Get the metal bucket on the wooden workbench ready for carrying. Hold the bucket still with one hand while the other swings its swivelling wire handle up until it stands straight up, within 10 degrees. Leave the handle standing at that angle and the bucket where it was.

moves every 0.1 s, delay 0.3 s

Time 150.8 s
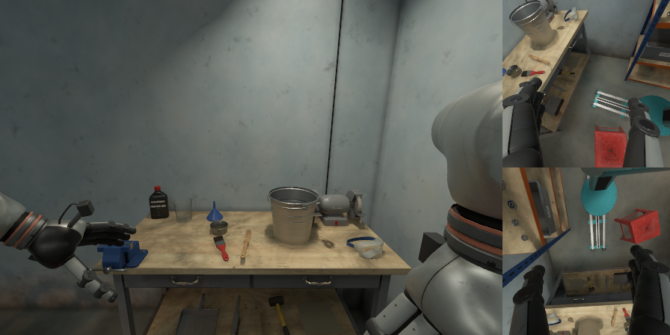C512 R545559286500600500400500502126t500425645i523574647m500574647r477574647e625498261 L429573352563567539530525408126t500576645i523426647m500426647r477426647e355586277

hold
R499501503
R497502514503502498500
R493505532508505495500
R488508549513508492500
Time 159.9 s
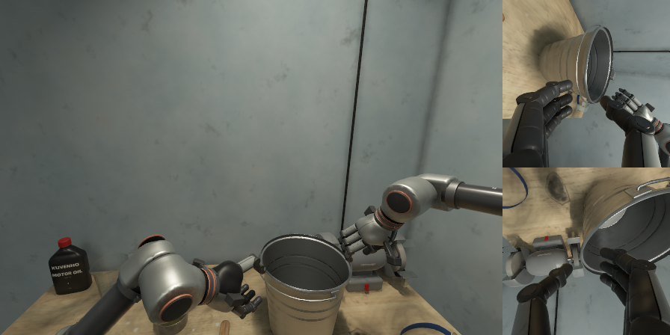C512 R577592388486587547401489490041t500470644i523529646m500529646r477529646e630533291 L503594360560550562540414530041t500530645i523471646m500471646r477471646e402614306

hold
R500500500
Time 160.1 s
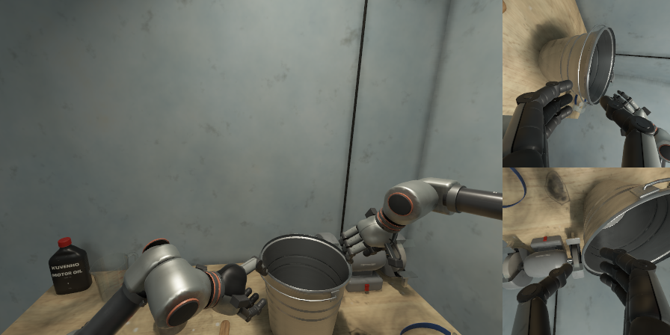C512 R578593389484587547401488489041t500470644i523529646m500529646r477529646e631535291 L505596361559550563536413535041t500530645i523471646m500471646r477471646e405616306

hold
R500501501t500502500i500498500m500498500r500498500 L500501500
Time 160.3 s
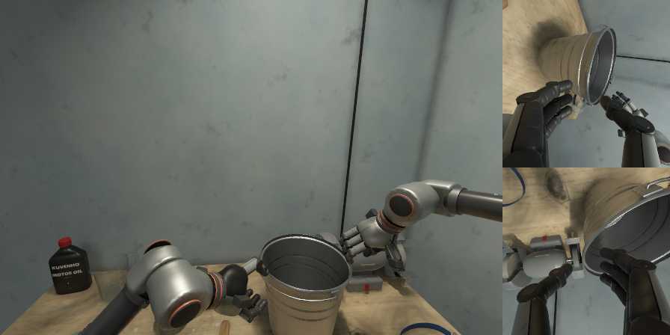C512 R578594389484587547401488488041t500470644i523529646m500529646r477529646e631536291 L505596361559550563534413537041t500530645i523471646m500471646r477471646e406617305

R499506506t500504500i500496500m500496500r500496500 L501503502501500500500
R499513513i500496500m500496500r500496500 L503506504501500499500
R497523519t500504500i500496500m500496500r500496500 L504509506502500498500
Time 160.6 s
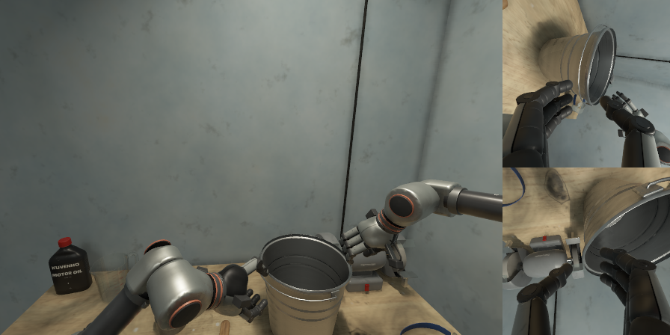C512 R578594389484587547401488488041t500470644i523529646m500529646r477529646e631536291 L505596361559550563534413537041t500530645i523471646m500471646r477471646e406617305

R496531522t500504500i500496500m500496500r500496500 L506512507502500498500
R495530520t500504500i500496500m500496500r500496500 L507513508502500498500
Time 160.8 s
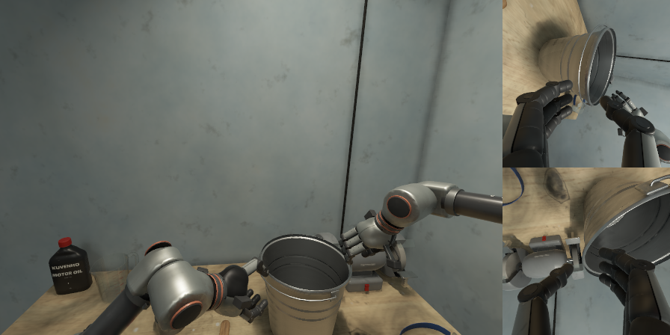C512 R578596391484587547401488488037t500472644i523526646m500526646r477526646e631536293 L506597361559549564534413536041t500530645i523471646m500471646r477471646e406617305

R496526516t500504500i500496500m500496500r500496500 L507512508503500497500
R497519511t500504500i500496500m500496500r500496500e490506510 L507510508503500497500
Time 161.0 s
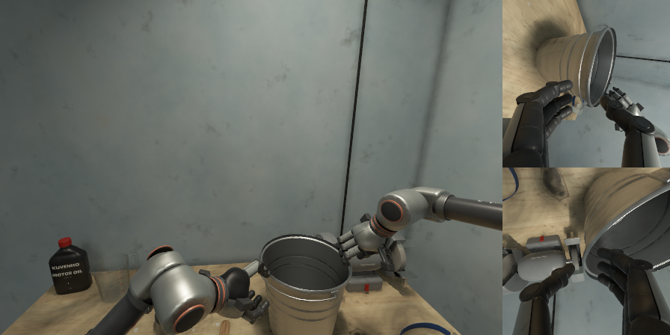C512 R577602395484587547401488488033t500474644i523524646m500524646r477524646e628539296 L507599363560548564532412535041t500530645i523471646m500471646r477471646e406619304

R497513507t500504500i500496500m500496500r500496500e493505507 L508510507503500498500
R499506503t500504500i500496500m500496500r500496500e497502503 L508510509503500498500
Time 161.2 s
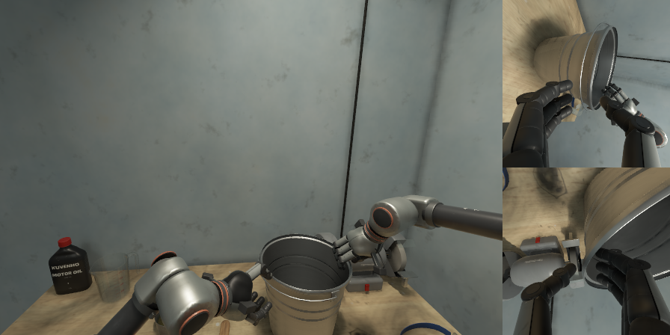C512 R576608399483587547401488488028t500476644i523522646m500522646r477522646e626542299 L509602364561546565531411534041t500530645i523471646m500471646r477471646e407621303

R500503501t500504500i500496500m500496500r500496500e499501501 L509509510503500497500
R500500500t500504500i500496500m500496500r500496500 L510507510503500497500
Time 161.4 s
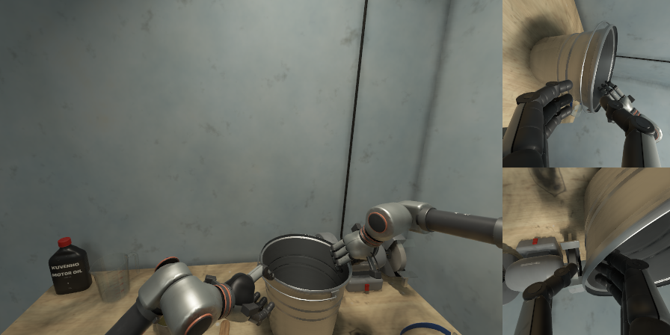C512 R575612402484587547401488488024t500478644i523520646m500520646r477520646e623544302 L510604366562543566529410532041t500530645i523471646m500471646r477471646e408622301

Ri500496500m500496500r500496500 L509506509503500498500
Rt500504500i500496500m500496500r500496500 L508505509502500498500
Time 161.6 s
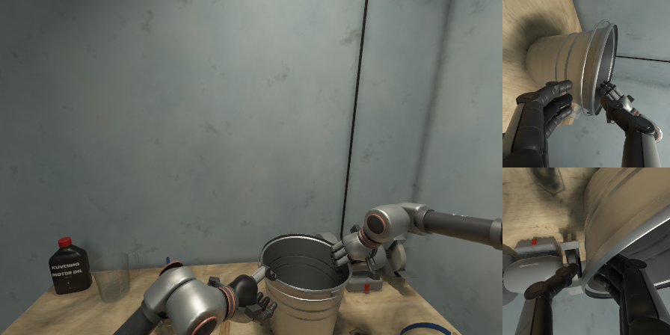C512 R575613402484587547401488488020t500480644i523517646m500517646r477517646e623545303 L512606369563540567528409530041t500530645i523471646m500471646r477471646e409624301

Ri500496500m500496500r500496500 L507503508502500498500
Rt500504500i500496500m500496500r500496500 L505502506
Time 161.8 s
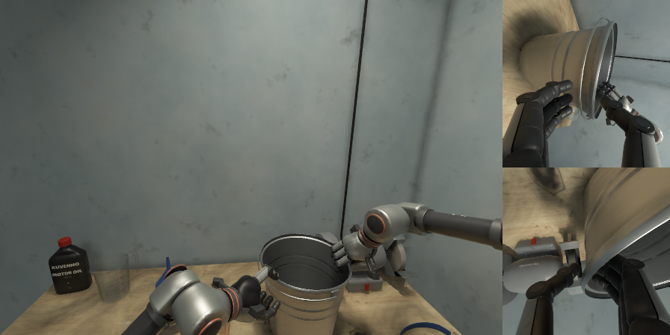C512 R575613402484587547401488488015t500482644i523515646m500515646r477515646e622545303 L514607371563538568526407528041t500530645i523471646m500471646r477471646e410625300

Rt500504500i500496500m500496500r500496500 L504501504501500499500
Ri500501500m500496500r500496500
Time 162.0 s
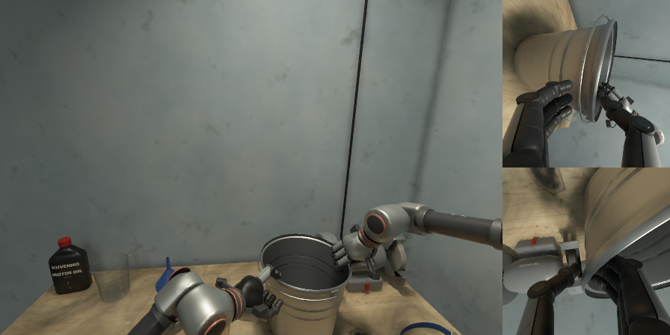C512 R575613402484587547401488488011t500484644i523513646m500513646r477513646e623545303 L516609373564536568525407526041t500530645i523471646m500471646r477471646e412626300

Rt500504501i500501500m500496500r500496500
Rt500504501m500495500r500496500
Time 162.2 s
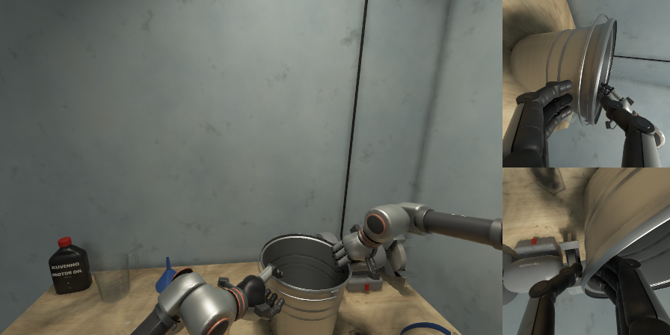C512 R575613402484587547401488488007t500486644i523512647m500511646r477511646e623545303 L517609374564535568524406525041t500530645i523471646m500471646r477471646e413626300

Rt500504500m500501500r500500501
Rt500501500i500499500m500499500r500499500 L500499500t500497500i500503500m500503500r500503500
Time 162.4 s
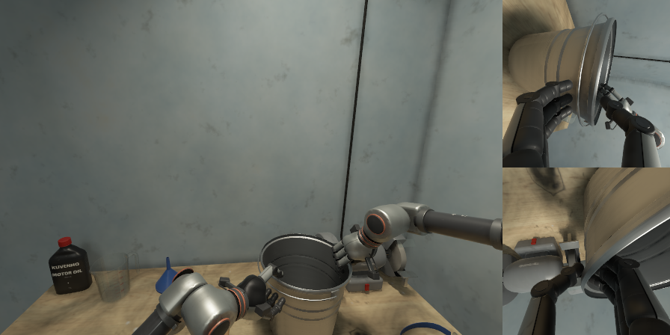C512 R575613402484587547401488488004t500488644i523512647m500509647r477509646e623545303 L518609374564534568524406525041t500530645i523471646m500471646r477471646e413626300

Rt500506497i500496499m500496498r500496498 L501496501500500501500t500495500i500505500m500505500r500505500
Rt500511494i500493497m500491496r500492496 L501492502500500503500
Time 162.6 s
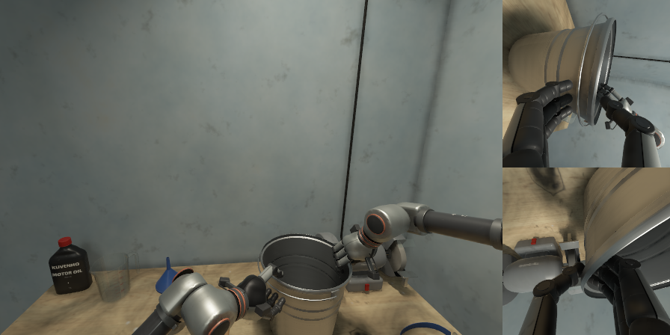C512 R575612402484587547401488488001t500489645i523512647m500508647r477508647e623545303 L518609374564534568523406525041t500530645i523471646m500471646r477471646e414626300

Rt500515492i500492496m500490495r500491495 L501488501499500505500t500495500i500505500m500505500r500505500
Ri500493497r500491496 L501485500499500506500t500495500i500505500m500499500r500505500
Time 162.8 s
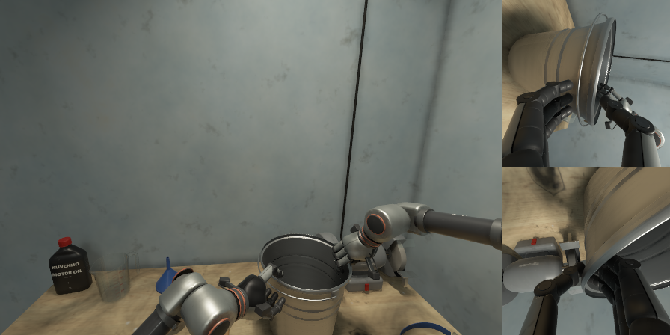C512 R575612402484587547401488488002t500490645i523512647m500509647r477508647e623545303 L517609374564534568524406525039t500529645i523472646m500472646r477472646e413626300

Rm500490496 L503482500500500509500t500495500i500505500r500505500
Ri500493498 L505480500499501512500t500495500i500505500r500505500
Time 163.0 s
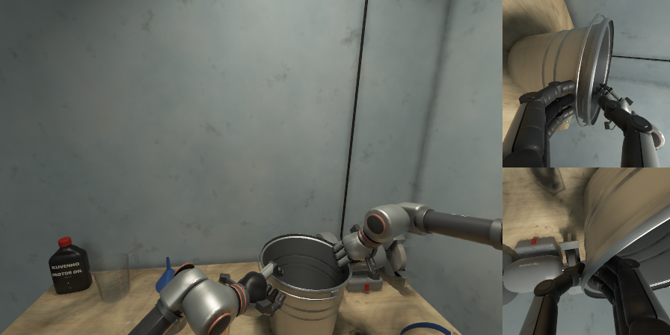C512 R575613402484587547401488488000t500491644i523510646m500508647r477507646e623545303 L518607374563536568526407525034t500526645i523475646m500475647r477475646e414625302

L508478502498501515500t500495500i500505500r500500501
L512475504498502517500t500495500i500505500r500499500
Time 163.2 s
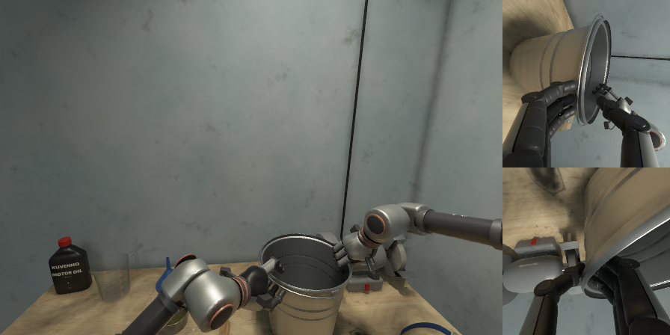C512 R575613402484587547401488488000t500491644i523510646m500508646r477507646e623545303 L518603374561540568531408526031t500524645i523478647m500475647r477478647e415622304

L516475507498502518500t500495500i500499500
L519478508498502519500t500495500i500499500
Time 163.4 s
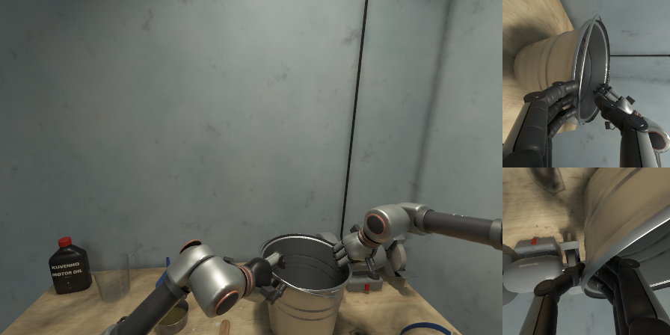C512 R575613402484587547401488488000t500491644i523510646m500508646r477507646e623545303 L519599375558546567540412526030t500521645i523480647m500474647r477480647e417617309

L521478508498503519500t500495500
L522478508497504518500t500495500
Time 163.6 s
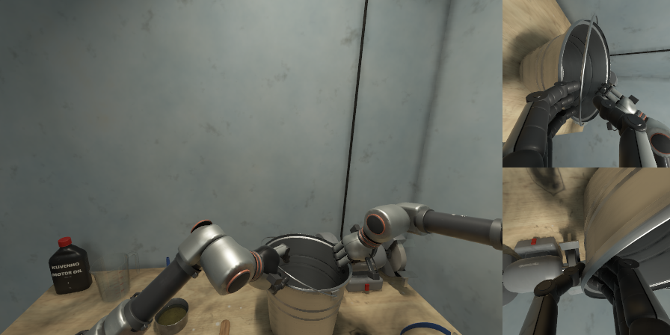C512 R575613402484587547401488488000t500491644i523510646m500508646r477507646e623545303 L522593376552554566552419526027t500518645i523482647m500473647r477479647e422608315

L524480508496504518500t500495500
L525482508496504518500t500495500
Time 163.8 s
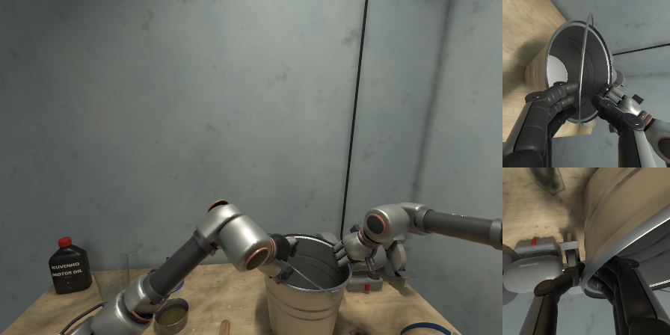C512 R575613402484587547401488488000t500491644i523510646m500508646r477507646e623545303 L526589377545562564563427526025t500516645i523480647m500473647r477479647e429598321

L527484509497504517500t500495500
L529487509496504517500t500495500e543452497
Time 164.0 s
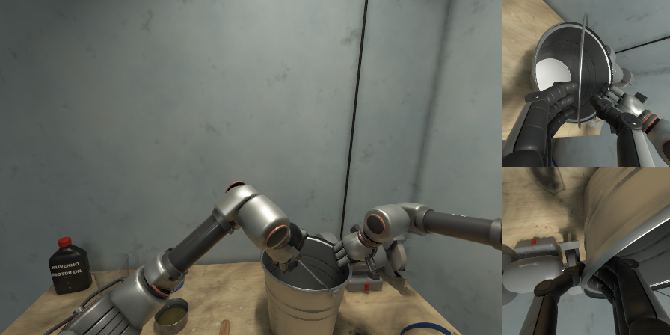C512 R575613402484587547401488488000t500491644i523510646m500508646r477507646e623545303 L531584379538570561574437526022t500513645i523480647m500473647r477479647e437588324

Re500499500 L527491509496504516500t500499500i500502500m500501500r500501500e544454491
L524493508497504514500t500497498i500504499m500503499r500503499e543460487
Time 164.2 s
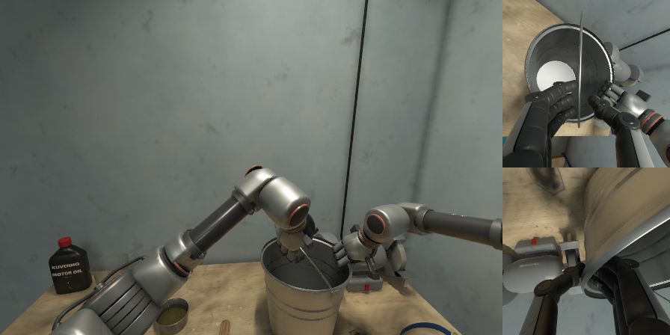C512 R575613402484587547401488488000t500491644i523510646m500508646r477507646e623545303 L536581381529576558582449525019t500510645i523480647m500473647r477479647e446577326

L519497506497503510500t500493497i500506499m500506499r500506499e535468486
L513499505498502507500t500491496i500507498m500507499r500507499
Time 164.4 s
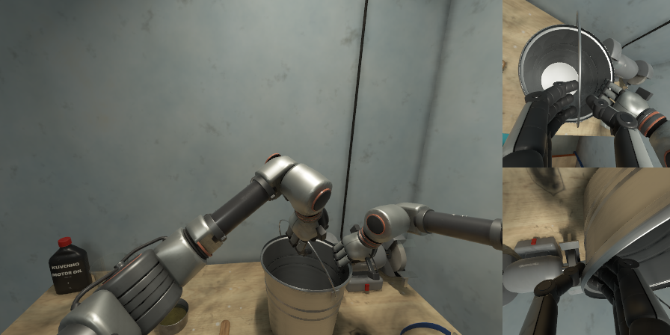C512 R575613402484587547401488488000t500491644i523510646m500508646r477507646e623545303 L542578383521581554589461524017t500508645i523480647m500473647r477479647e456567325

L507499503r500505499
Lt500494497i500506498m500504499r500504499
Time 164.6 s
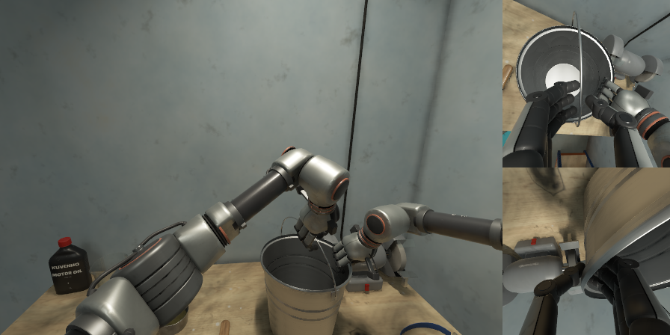C512 R575613402484587547401488488000t500491644i523510646m500508646r477507646e622545303 L547577385514584552593471522014t500507644i523482647m500475646r477480646e465558322

Li500507498
Lr500504499
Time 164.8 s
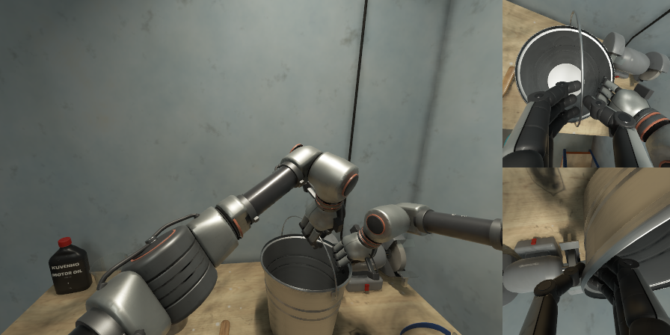C512 R575613402484587547401488488000t500491644i523510646m500508646r477507646e622545303 L549577385511586550595476521007t500503643i523484646m500479646r477484646e472552319

Rt500510495i500495498m500493497r500493497 Lt500496498i500505499r500503499
Rt500504498i500498499m500498499r500498499 L500499499t500499500i500501500r500501500
